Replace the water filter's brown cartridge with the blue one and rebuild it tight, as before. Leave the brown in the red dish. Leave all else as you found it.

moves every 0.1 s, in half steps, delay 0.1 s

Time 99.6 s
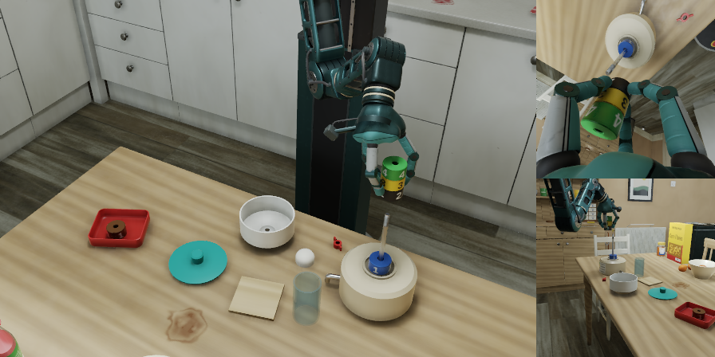C539 R555681472517595472550516585035t500468652i511506650m471517652e533668553

R513522458m508494497
R509520465498502500500m508494497
R506510479m507494497
Rm507493497
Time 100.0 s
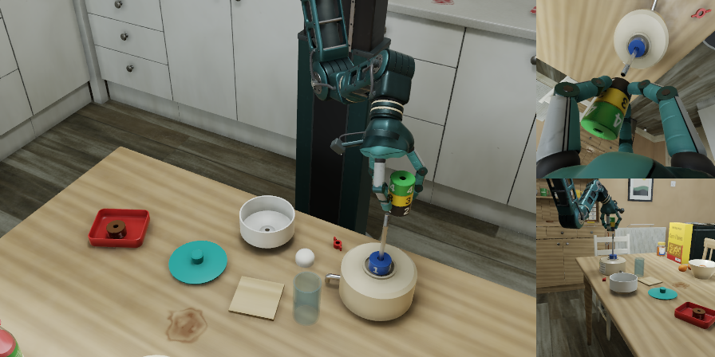C539 R557684463517595472551516585035t500468652i511506650m471517652e535666547

R500498502m507493497
Rm507493497
Rm507493497
R500500500m507493497
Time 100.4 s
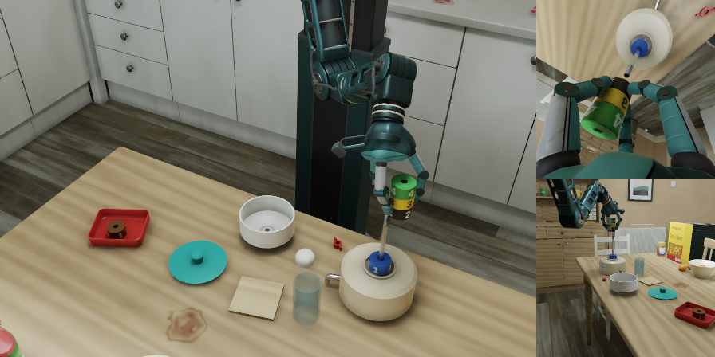C539 R558684463517594472551516585035t500468652i511506650m471517652e535666547

Rm507493497
Rm507493497
Rm507493497
Rm507493497
R496500501m507493497
R480502508m507493497
R466504516m507493497
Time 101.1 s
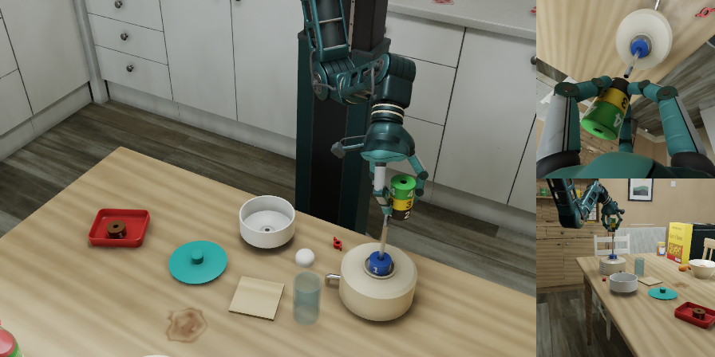C539 R557685463517594472551516585035t500468652i511506650m471517652e535666547

R473512513m507493497
R489520504m507493497
R500528500m507493497
R502536500m507493497
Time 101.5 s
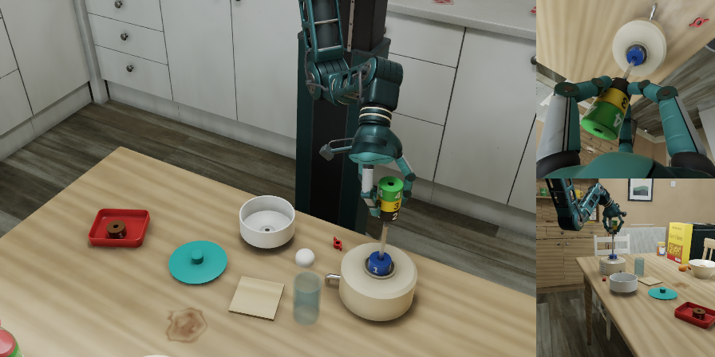C539 R552688465517594472551516584035t500468652i511506650m471517652e532668551

R502558500m507493497
R500580500m507493497
R498588502m507493497
R498588502500500500500m507493497
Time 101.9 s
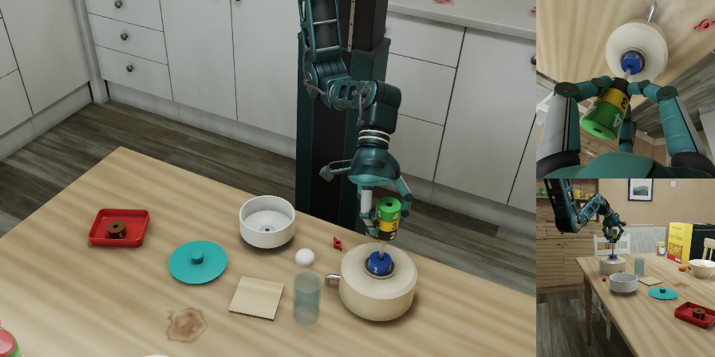C539 R553703465517595472551516585035t500468652i511506650m471517652e531669555

R500570500m507493497
R500548500i499499499m507493497
R500530500i499499499m507493497
R500520502i499499499m507493497
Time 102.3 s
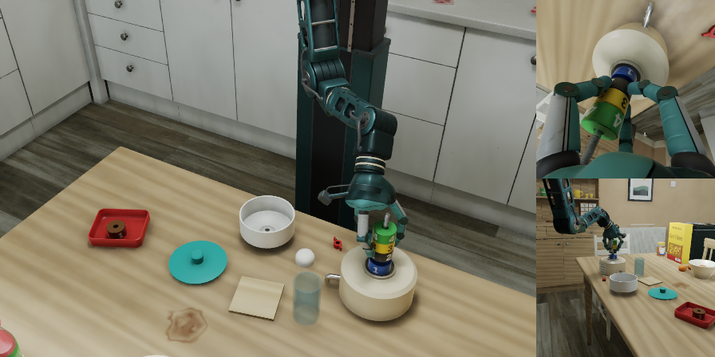C539 R552716465516595472551516585035t500468652i511506650m471517652e530670558

R500510502m507493498
Rm507493498
R500500500m507493498
Rm507492497
Rt500505499i499499500m505494498
Rt500502500i499500500m502498500
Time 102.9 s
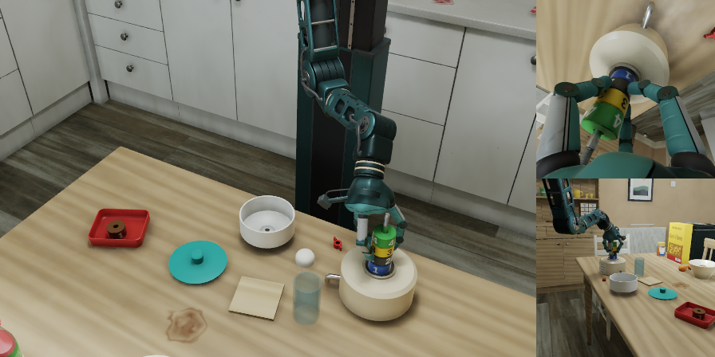C539 R552718465517595472551516585036t500468652i511506650m471517652e530670558

R500498500t500499500i501500500m499500500
Rt500499500i501501500m499501500
R500494500t500498500i502501500m498501500
R500478500t500498500i503502500m498501500
R500460500t500494500i507504501m495503500
R500438500t500489500i518510502m491505500
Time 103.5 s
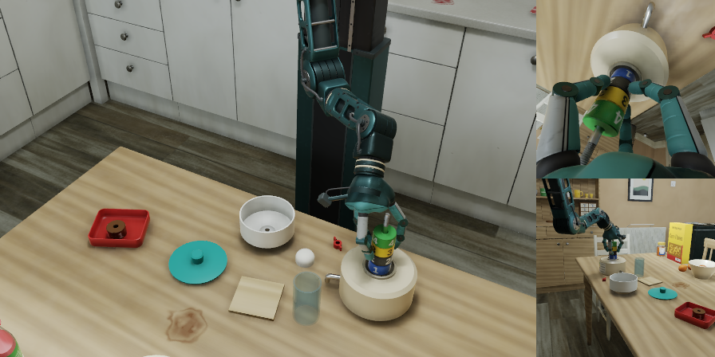C539 R552716465516595472551516585041t500465653i513507650m469518653e530670558

R500420500t500488500i524514502m490506500
R500414500t500493500m494504500
R500416500t500499500m498501500
R500420500i505503500m501499500
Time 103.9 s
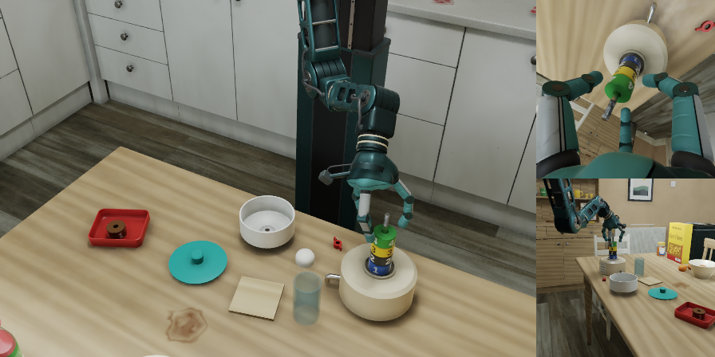C539 R552701465517594472551516585073t500453653i535520652m459524653e531669555

R496430497
R482448490505500503500
R463468480509500506500
R440492466513500507500
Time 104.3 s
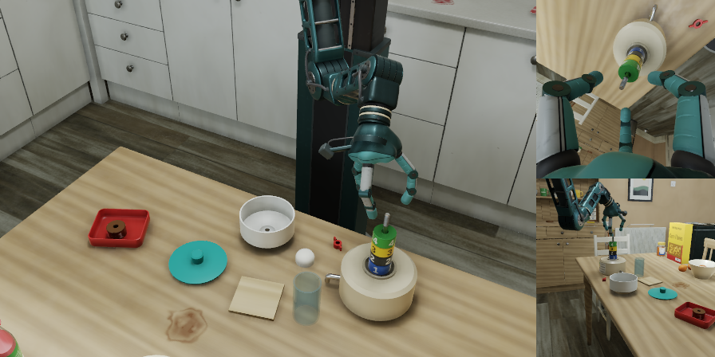C539 R551686464516595473551516585075t500454653i539523652m460523653e533667549

R421514458515500507500
R419542457515500509500
R426566461515500509500
R436582465515500509500
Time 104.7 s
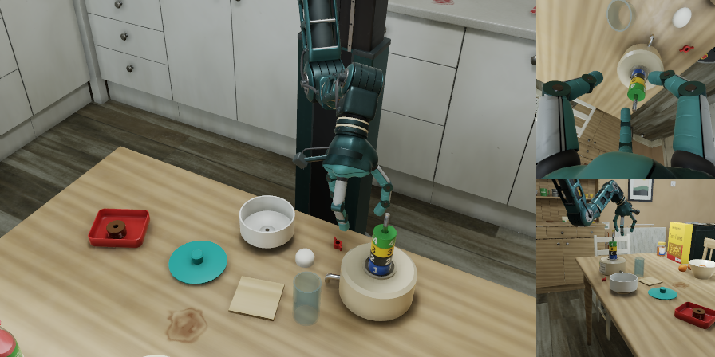C539 R536688456510598483550510586075t500454653i539523652m460523653e529663540

R443590468514500511500
R449592471512500511500
R452588474511502508500
R461570480509502506500
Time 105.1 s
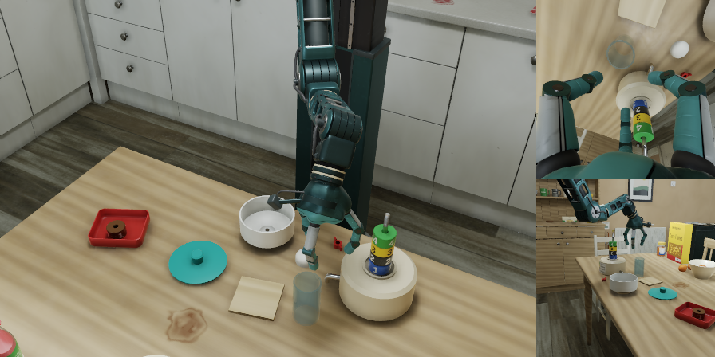C539 R523707450504600495549503587075t500454653i539523652m460523653e525659533

R474546487505500505500
R489524494
R498508500500500502500
hold
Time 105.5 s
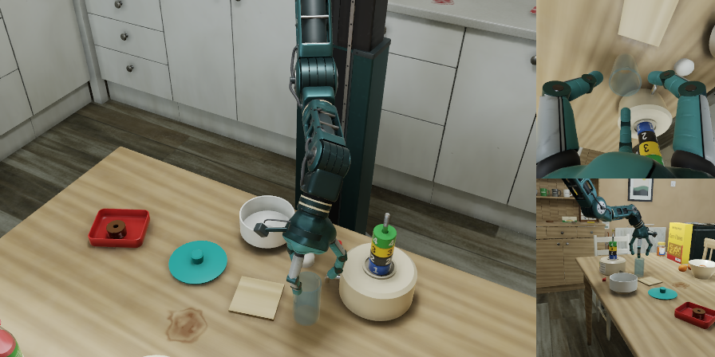C539 R516718447500600500550500587075t500454653i539523652m460523653e523655528

hold
hold
hold
R500516500t500502500i497499500m503498500
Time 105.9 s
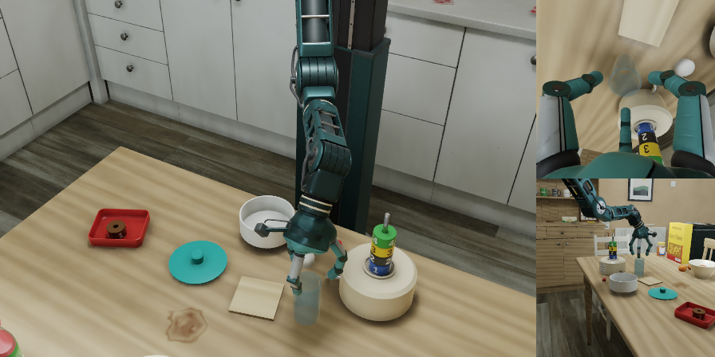C539 R516718447500600500550500587075t500454653i539523652m460523653e523655528

R500532500t500506499i493496499m508496498
R500546500t500502500i498499500m502499500
R498552498t500499500i502501500m498501500
R498548500i503502501
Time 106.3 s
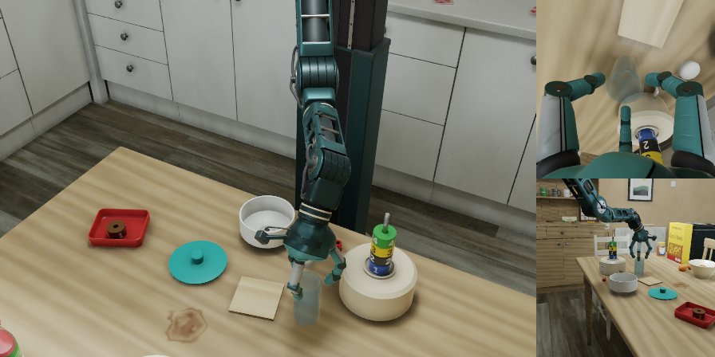C539 R516724447500600500550500587065t500458652i535520652m465520652e523654527

R498536500m498501500
R500520502
R500506500
hold
